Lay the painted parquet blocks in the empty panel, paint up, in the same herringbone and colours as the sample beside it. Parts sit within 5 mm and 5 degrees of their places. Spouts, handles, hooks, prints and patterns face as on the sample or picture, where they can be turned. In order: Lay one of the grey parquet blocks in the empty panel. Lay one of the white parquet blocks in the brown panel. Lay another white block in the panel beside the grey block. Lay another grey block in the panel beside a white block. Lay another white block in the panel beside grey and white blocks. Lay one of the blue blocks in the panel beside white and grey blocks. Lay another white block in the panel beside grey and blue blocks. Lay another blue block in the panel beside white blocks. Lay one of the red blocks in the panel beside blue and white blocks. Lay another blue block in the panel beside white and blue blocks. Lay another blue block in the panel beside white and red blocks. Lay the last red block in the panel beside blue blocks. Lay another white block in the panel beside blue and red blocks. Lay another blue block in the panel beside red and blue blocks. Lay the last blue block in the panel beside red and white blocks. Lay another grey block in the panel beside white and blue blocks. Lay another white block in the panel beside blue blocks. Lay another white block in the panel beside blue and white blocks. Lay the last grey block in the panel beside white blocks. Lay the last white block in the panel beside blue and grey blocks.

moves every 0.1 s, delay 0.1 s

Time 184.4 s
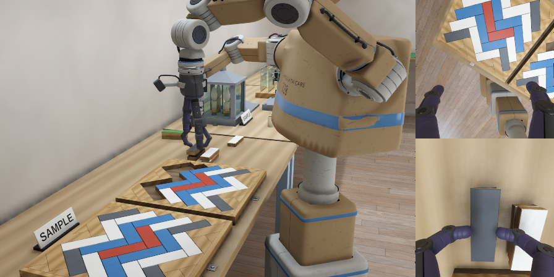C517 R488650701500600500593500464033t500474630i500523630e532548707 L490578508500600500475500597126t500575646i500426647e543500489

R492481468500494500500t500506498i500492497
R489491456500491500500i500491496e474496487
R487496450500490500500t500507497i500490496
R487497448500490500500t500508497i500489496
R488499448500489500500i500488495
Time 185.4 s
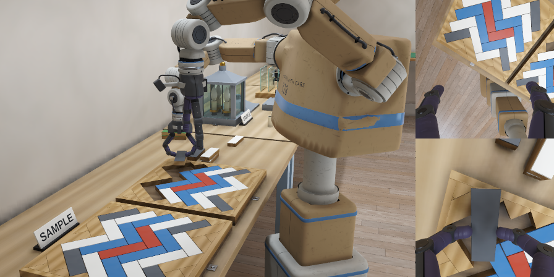C517 R473644652500600500600500498032t500474630i500523631e507547687 L490578508500600500475500597126t500575646i500426647e543500489

R486498448499489500500e476501456
R487498449500489501500
R487497449500490501500
R488498449500490500500
R488499448500489500500
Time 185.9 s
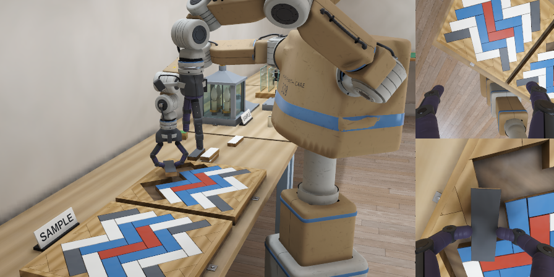C517 R465644627500600500599500516032t500474630i500523631e494547664 L490578507500600500475500597126t500575646i500426647e543500489

R488499449500489501500
R488498451499490501500
R489498455499491501500
R491501463500493501500
R493504472500494501500
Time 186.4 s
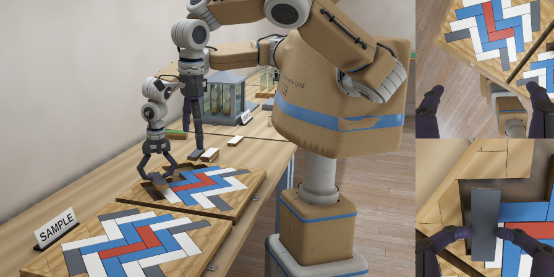C517 R457644597500600500593500537032t500474630i500523631e492549634 L490578507500600500475500597126t500575646i500426647e543500489

R496506483
R499506494500499501500
R501503499
hold
hold
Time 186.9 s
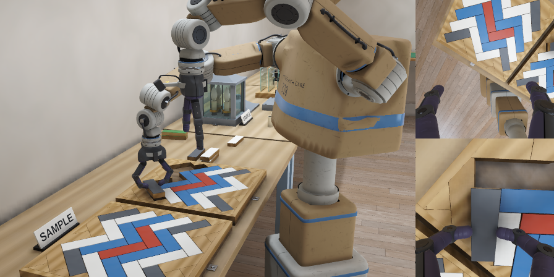C517 R455647591500600500591500541032t500475630i500523631e495553620 L490578507500600500475500597126t500575646i500426647e543500489

hold
hold
R503498502
R504499504
hold
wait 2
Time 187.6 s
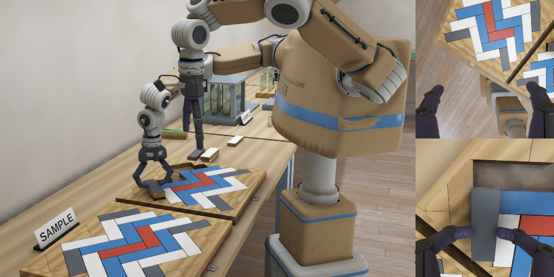C517 R455648591500600500591500541032t500475630i500523631e494553622 L490578507500600500475500597126t500575646i500426647e543500489

hold
R503500501
R503502501
R503503501
R503503501
R502503501
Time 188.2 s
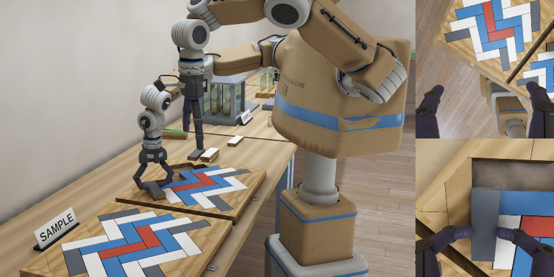C517 R455649591500600500591500541032t500475630i500523631e494554622 L490578507500600500475500597126t500575646i500426647e543500489

R503503501
R503503501
R503504501
R503503500
R503502500
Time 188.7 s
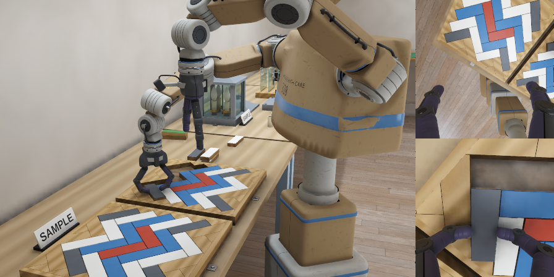C517 R455652591500600500591500541032t500475630i500523631e495556620 L490578507500600500475500597126t500575646i500426647e543500489

R503501501
R503499501
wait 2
Rt500507497i500489496
Rt500502499i500497499
Rt500499500i500501500
Rt500496500i500504500
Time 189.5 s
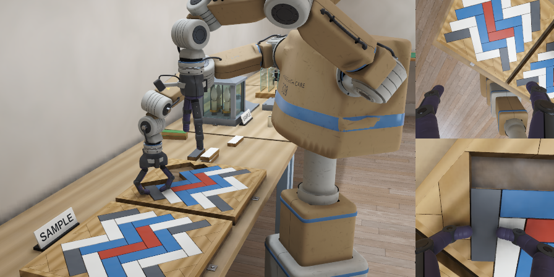C517 R456653591500600500591500541032t500474630i500524631e496557620 L490578507500600500475500597126t500575646i500426647e543500489

Rt500494500i500507500
hold
Ri500506500
hold
R503497502i500503500
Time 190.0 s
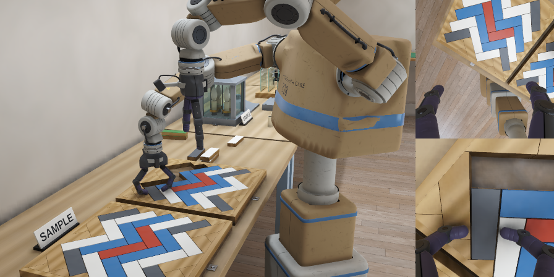C517 R456653591500600500591500541045t500468630i500530631e496557620 L490578507500600500475500597126t500575646i500426647e543500489

R503493503
R505489506t500501500i500499500
R509486516500503499500
R514486527500506499500
R519490538500509500500
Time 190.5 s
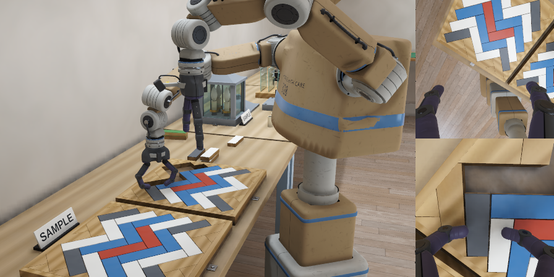C517 R458649596500600500592500538045t500469630i500531631e493553627 L490578507500600500475500597126t500575646i500426647e543500489

R522495546500510500500
R524497548500510499500e502495553
R525497549500511499500e506495551
R524497548500511499500
R524498548500510499500
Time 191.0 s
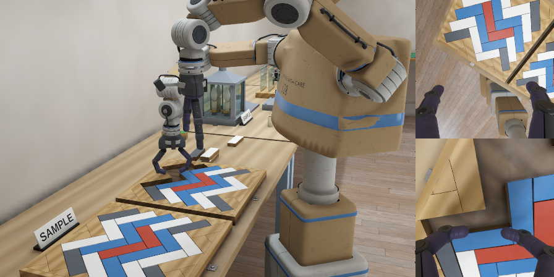C517 R469647618499600500598501521045t500469630i500531631e493549658 L490578508500600500475500597126t500575646i500426647e543500489

R524497548500510500500
R523497548500511500500
R523497548500511499500
R524498548500511499500
R524497548501511499500
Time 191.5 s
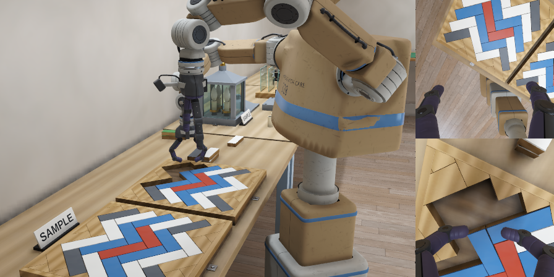C517 R483646647500600499600500499045t500469630i500531631e505549685 L490578508500600500475500597126t500575646i500426647e543500489

R524497549501511499500
R523497547500511500500
R523497547500510500500
R522497545501510500500
R520498541501510500500
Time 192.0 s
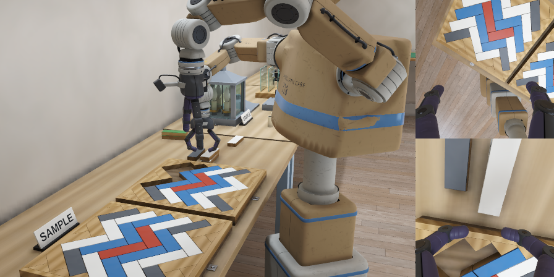C517 R496645675500600499598500478045t500469630i500531631e527548705 L490578508500600500475500597126t500575646i500426647e543500489

R516501534500508500500
R513504527500506500500
R509506516
R504505506501501500500
R502502501
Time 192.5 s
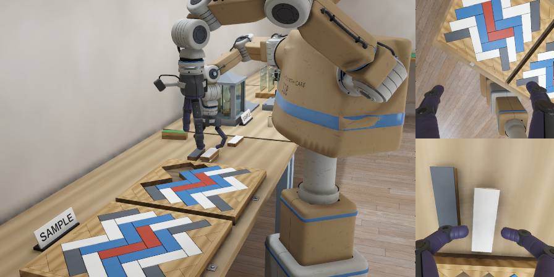C517 R502647689500600500594500467045t500469630i500531631e542547711 L490578508500600500475500597126t500575646i500426647e543500489

hold
hold
hold
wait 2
R500498497
R500498496
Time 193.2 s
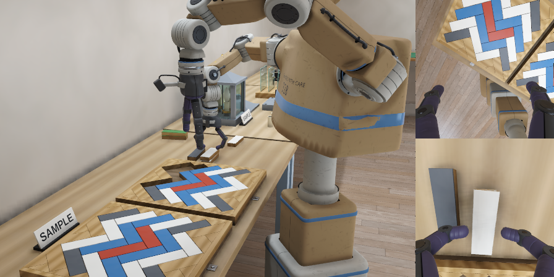C517 R503648689500600500594500467045t500469630i500531631e542547711 L490578508500600500475500597126t500575646i500426647e543500489

hold
hold
R501504500500502500500
R501510500500504500500
R500510499500503500500
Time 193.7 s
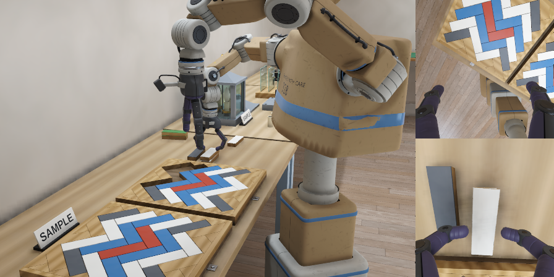C517 R502650689500600500594500465045t500469630i500531631e540547711 L490578508500600500475500597126t500575646i500426647e543500489

R500507499
hold
R501499500
hold
hold
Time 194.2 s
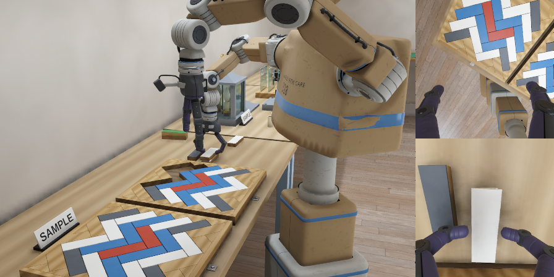C517 R502653689500600500593500463045t500469630i500531631e538548710 L490578508500600500475500597126t500575646i500426647e543500489

Rt500507500i500495500
hold
Ri500495500
Rt500503500i500495500
Rt500499499i500498499
Rt500501498i500495498
R501498499
R501494498500501500500t500503499i500495499
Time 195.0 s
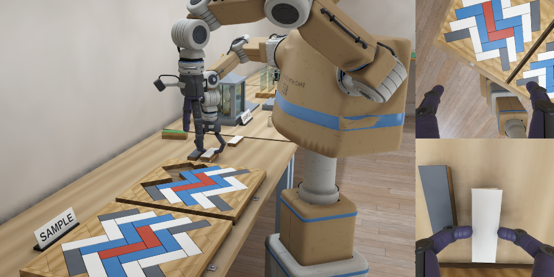C517 R502653689500600500593500463034t500475630i500525630e538548710 L490578508500600500475500597126t500575646i500426647e543500489

R500488496500502500500
R497484489500506500500t500504499i500494498
R493482480500510500500t500505498i500493497
R489486472500514500500t500506498i500492497
R488492467500517500500i500491497
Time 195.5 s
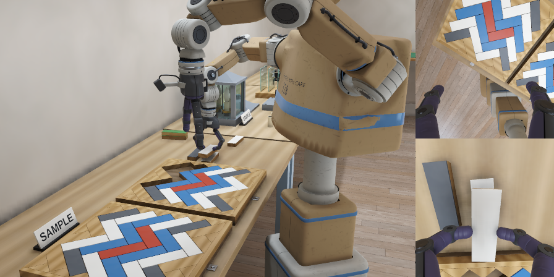C517 R500647684500600500589500455033t500475630i500524630e537548710 L490578508500600500475500597126t500575646i500426647e543500489

R487495464500519500500t500507497i500490496e467498483
R486496464500519500500i500489495
R486496464500519500500t500508497i500488495
R487497464499519500500i500487494
R487497465499518500500
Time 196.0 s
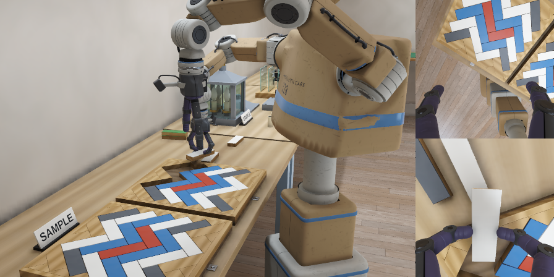C517 R492645665500600500569500427032t500475630i500524631e521547701 L490578507500600500475500597126t500575646i500426647e543500489

R488498468500517500500t500509496i500485494
R491500473500515500500
R493502477500512500500
R495505485500507501500
R498506493500504501500
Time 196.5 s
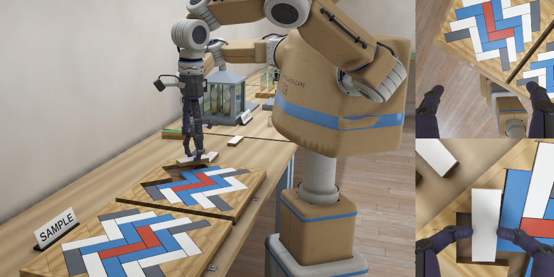C517 R485645649500600500544500410032t500475631i500524631e509549689 L490578507500600500475500597126t500575646i500426647e543500489

R501503498
hold
hold
hold
R501499499
R501502499
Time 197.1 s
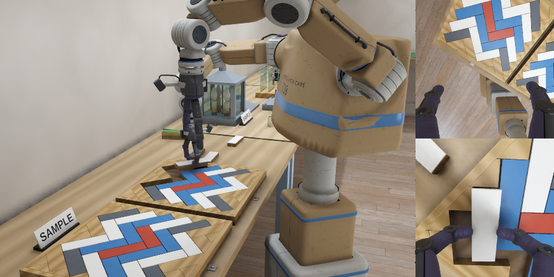C517 R484648648500600500541500409032t500475631i500524631e508550688 L490578508500600500475500597126t500575646i500426647e543500489

R501503500
R501503500
R502503499
R502503499
R501503500
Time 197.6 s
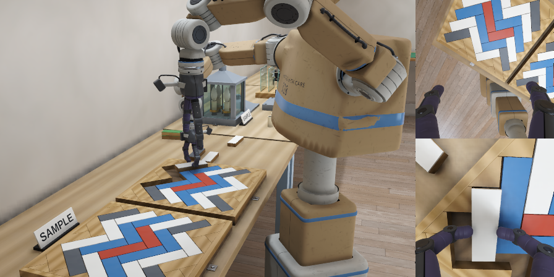C517 R484650648500600500541500409032t500475631i500524631e507552687 L490578508500600500475500597126t500575646i500426647e543500489

R502503500
R502503499
R502503499
R502502499
hold
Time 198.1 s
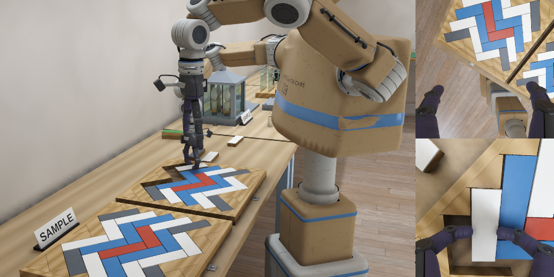C517 R484653648500600500541500409032t500475631i500524631e507553687 L490578508500600500475500597126t500575646i500426647e543500489

hold
Rt500507497i500489495
Rt500502499i500496499
Rt500499500i500501500
R502498500t500497500i500503500
Rt500494500i500506500
Ri500507500
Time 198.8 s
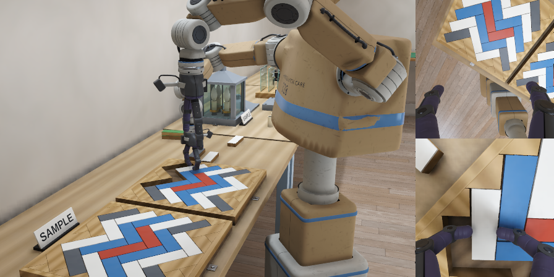C517 R485653648500600500541500409034t500474631i500524631e507553687 L490578508500600500475500597126t500575646i500426647e543500489

hold
Ri500504500
R501498499t500500499
R501494500
R503489503500499500500i500500499
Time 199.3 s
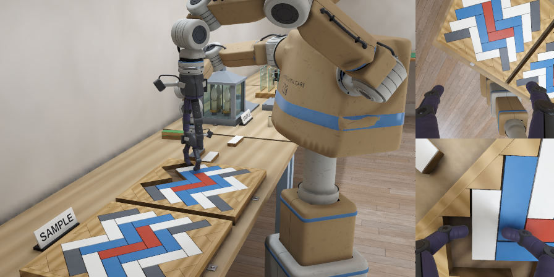C517 R485653648500600500541500409046t500469630i500532631e507553687 L490578508500600500475500597126t500575646i500426647e543500489

R508486514500497500500i500499500
R513487525500495500500e516489520
R519491537500493500500
R522496544500491500500
R524499548500490500500
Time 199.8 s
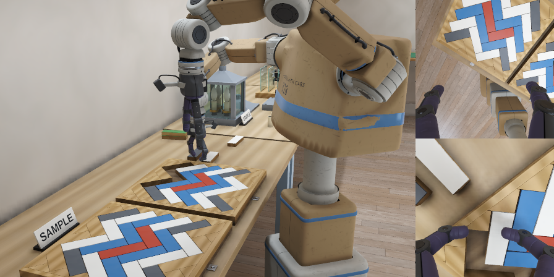C517 R491647661499600499549500413045t500469630i500531631e516549696 L490578508500600500475500597126t500575646i500426647e543500489

R524499549501490499500
R523499547501491500500
R524499549500490500500
R524499548500490500500
R524499549501490500500
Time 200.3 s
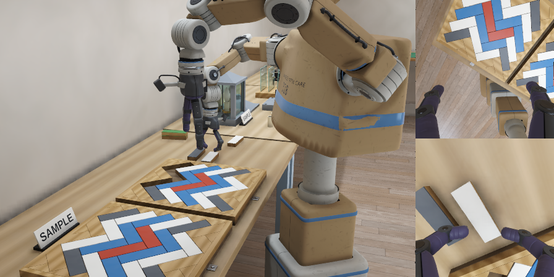C517 R504648688500600499565499424045t500469630i500531631e540547711 L490578508500600500475500597126t500575646i500426647e543500488

R523499548501490500500
R523500547501490500500e531499504
R524500548501490500500e529500503
R524499549500490500500
R524499549500490500500
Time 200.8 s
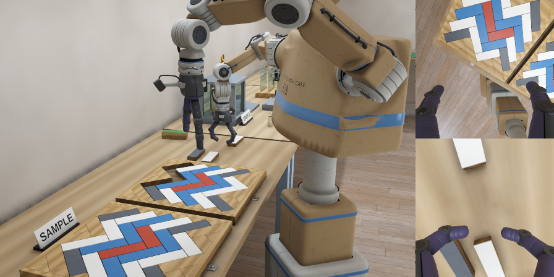C517 R517648715500600499578499437045t500469630i500531631e559546715 L490578508500600500475500597126t500575646i500426647e543500489

R524500548501490501500
R523500547501490501500
R521499543501491500500
R517501535501493500500
R514505528501494500500
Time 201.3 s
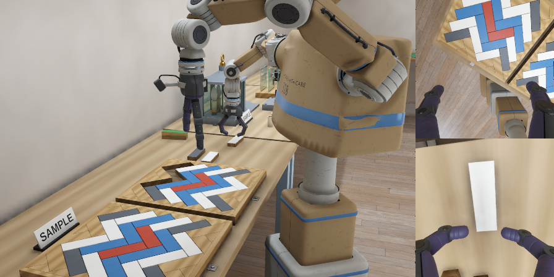C517 R528649738500600499587499451045t500469630i500531631e564544715 L490578508500600500475500597126t500575646i500426647e543500489

R509507517
R505506507
R502503501
hold
hold
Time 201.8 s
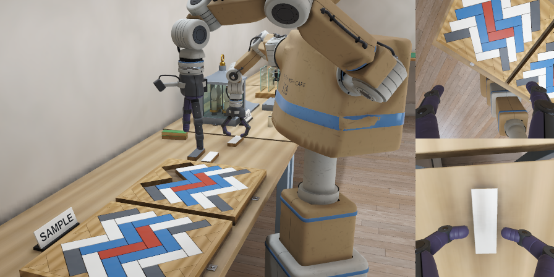C517 R532653747500600500589500455045t500469630i500531631e560545715 L490578508500600500475500597126t500575646i500426647e543500489

R501504499500497500500
R502509499500494500500
R501508498500495501500
R501506498
R502502499501499500500
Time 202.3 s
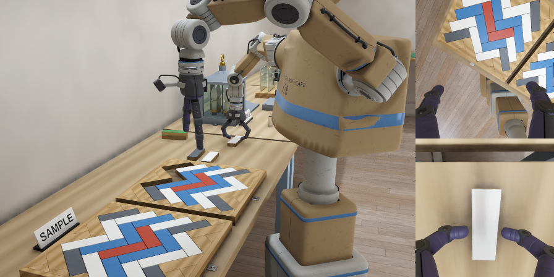C517 R533657747500600499592500461045t500469630i500531631e558546715 L490578508500600500475500597126t500575646i500426647e543500489

hold
R501498499500500500500
hold
hold
Rt500507500i500495500
hold
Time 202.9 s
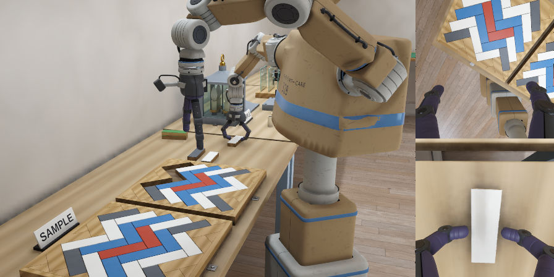C517 R532657747500600500592500461045t500469630i500531631e558547715 L490578508500600500475500597126t500575646i500426647e543500489

Ri500495500
Rt500503500i500495500
Rt500498500i500498500
Rt500500499i500495498
R501498499
R500494497t500503499i500495498
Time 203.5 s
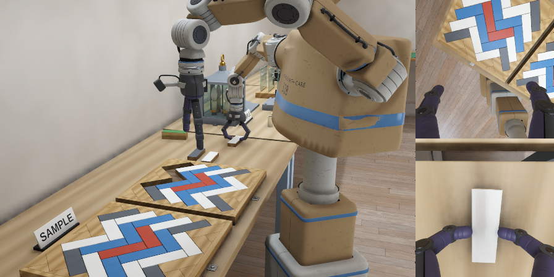C517 R533657747500600500592500461034t500474630i500525631e558547715 L490578507500600500475500597126t500575646i500426647e543500489

R499490494500499500500t500504499
R494487484500497500500i500496499
R488486474500495500500t500505498i500494498
R483487464500493500500t500505498i500493498
R479488456500491500500t500506498i500492497e502499501
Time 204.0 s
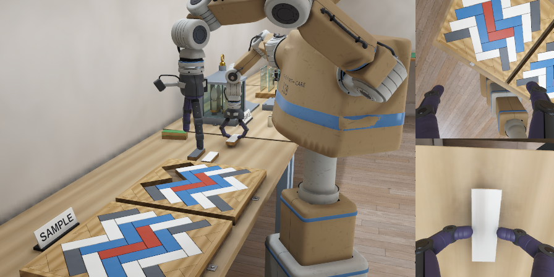C517 R529653740500600500594500465033t500475630i500524630e561544715 L490578508500600500475500597126t500575646i500426647e543500489

R478489453500491500500i500491497e498502500
R477491454499491500500t500507497i500489496
R477492453499490500500
R477493453499491500500t500508496i500487495
R477494452500491500500
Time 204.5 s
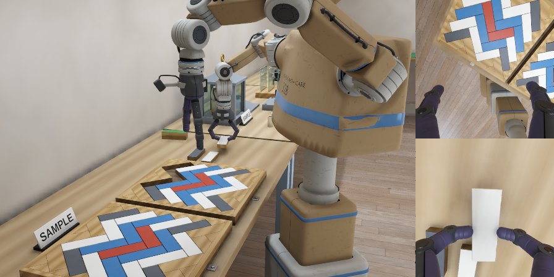C517 R516648716500600500598500483032t500475630i500525631e559544715 L490578508500600500475500597126t500575646i500426647e543500489

R477495451500490500500t500509496i500486494
R477495452499490500500
R476495452499491500500
R477495453500491500500
R477495453500490500500
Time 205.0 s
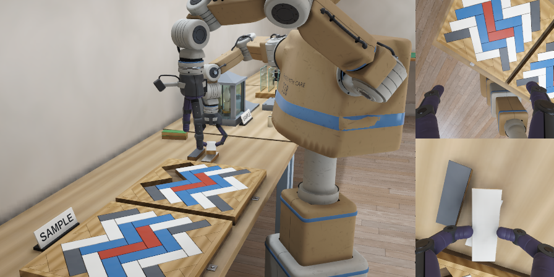C517 R502646689500600500600500501032t500476630i500525631e541547711 L490578508500600500475500597126t500575646i500426647e543500489

R478496453499490500500
R477497453499491500500e458503474
R477497453500491500500e457500469
R477496452500490500500e460503466
R478497452500491500500e464504464
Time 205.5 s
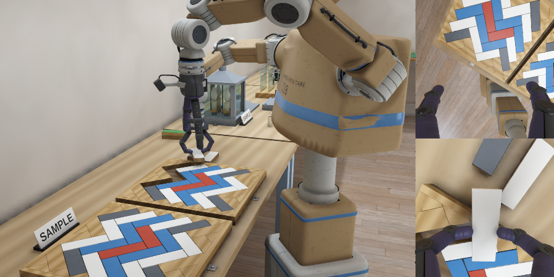C517 R488645664500600500598500519032t500476630i500525631e518549699 L490578508500600500475500597126t500575646i500426647e543500488

R478497453500491501500
R477497454500491501500
R480498457499491500500
R484500465499493500500
R488503473500495501500
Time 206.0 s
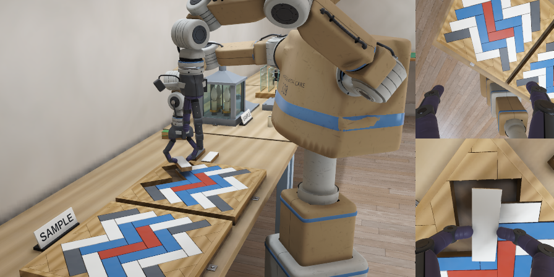C517 R474644638501600500593500536032t500476630i500525631e501551678 L490578507500600500475500597126t500575646i500426647e543500489

R493505484500497501500
R498506493500498501500
R500503497
hold
hold
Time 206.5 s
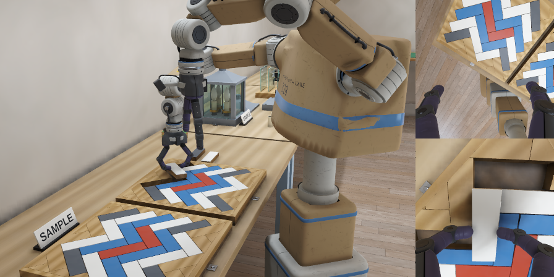C517 R470647630500600500591500541032t500476630i500525631e497553670 L490578508500600500475500597126t500575646i500426647e543500489

hold
hold
hold
R502498501
hold
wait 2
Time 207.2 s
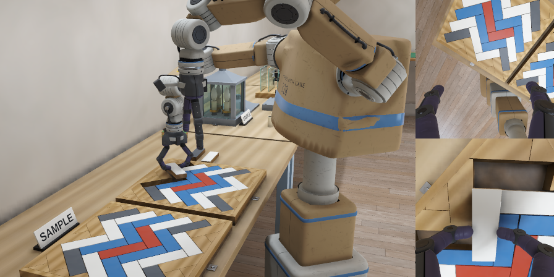C517 R470647631500600500591500541032t500476630i500525631e497553670 L490578508500600500475500597126t500575646i500426647e543500489

R501499499
R501501499
R501503499
R502504499
R502503499
R502503500
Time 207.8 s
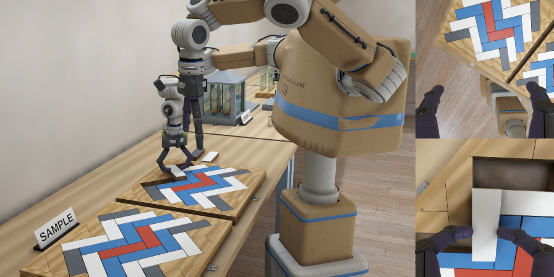C517 R470650631500600500591500541032t500476630i500525631e497554670 L490578508500600500475500597126t500575646i500426647e543500489

R502503499
R501503499
R502503499
R502503499
R502501499
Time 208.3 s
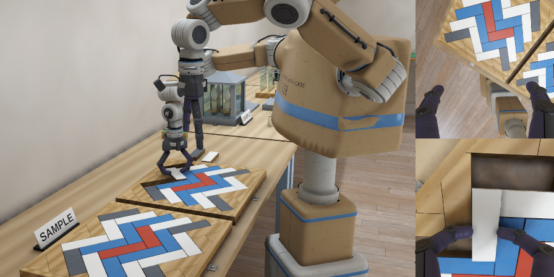C517 R470652630500600500591500541032t500476630i500525631e497556669 L490578508500600500475500597126t500575646i500426647e543500489

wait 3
Rt500505498i500492497
Rt500499500i500499500
Rt500498500i500502500
Rt500495500i500505500
Rt500494500i500507500
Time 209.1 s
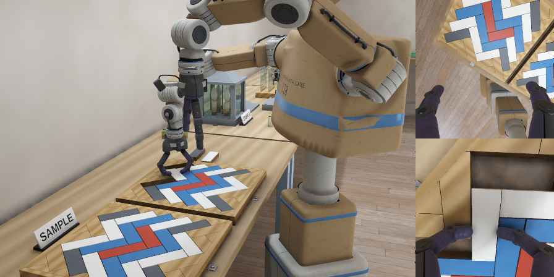C517 R470653630500600500591500541033t500475630i500524631e497556669 L490578508500600500475500597126t500575646i500426647e543500489

Ri500505500
hold
hold
R502496500
R502491501
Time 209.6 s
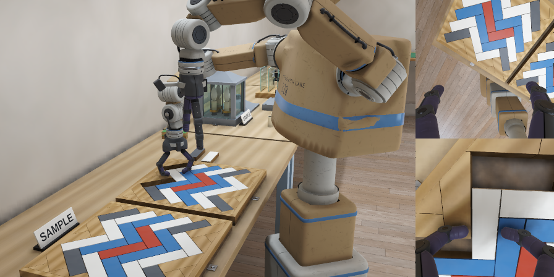C517 R470653630500600500591500541045t500469630i500531631e497556669 L490578508500600500475500597126t500575646i500426647e543500489

R503487509500503500500
R506486521500507500500
R509489533500511500500
R512494544500514499500
R513498551500516499500
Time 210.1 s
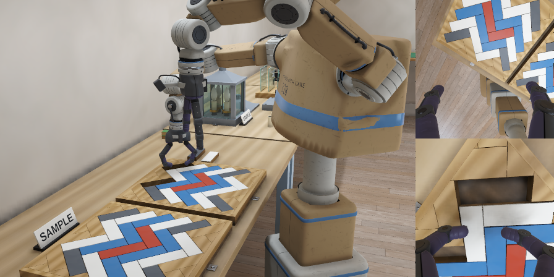C517 R473647642500600500596501529045t500469630i500531631e501553678 L490578507500600500475500597126t500575646i500426647e543500489

R513499552501517500500
R513498551501517500500
R514498551500517500500
R514499553500517500500
R513499552500516500500
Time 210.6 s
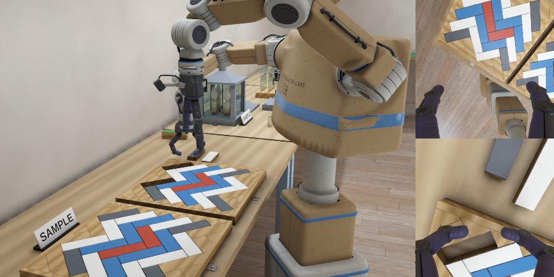C517 R480648671500600500600500497045t500469630i500531631e517551697 L490578508500600500475500597126t500575646i500426647e543500489

R513499550501516500500
R512500548501516500500
R511502543500514500500
R509506534500511500500
R507508523501508500500
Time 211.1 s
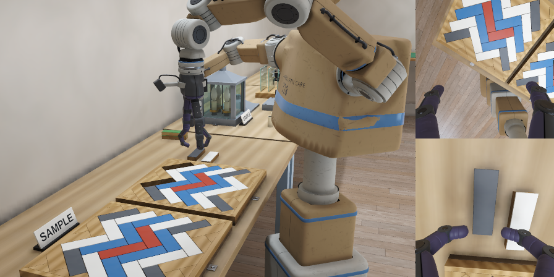C517 R487649697500600499595500469045t500469630i500531631e531550707 L490578508500600500475500597126t500575646i500426647e543500489

R504507511
R502505503500501500500
hold
hold
hold
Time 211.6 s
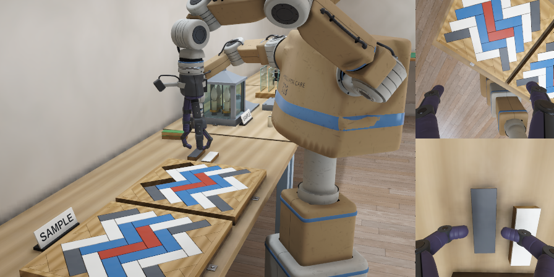C517 R488653702501600500593499464045t500469630i500531631e532550707 L490578508500600500475500597126t500575646i500426647e543500489

R501498500
R501499500
R501504499501498501500
R501508499501496501500
R501509499500496500500
R501507499
